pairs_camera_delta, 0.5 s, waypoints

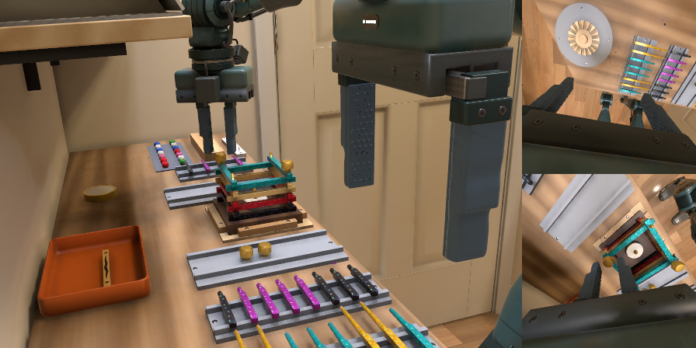R -65 -45 811, 6 95 32, 98 2 -21, 27. L 89 14 319, 5 95 32, -28 -29 91, 110. Base. Camera 322, -6 -95 -32

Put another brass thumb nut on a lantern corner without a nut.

R: position x=+32 y=+7 z=-90 rotation rx=-2.6 ry=-43.8 rz=-14.7 | L: position x=+0 y=+0 z=+0 | base forward=+0 left=+0 turn_left=+0.0
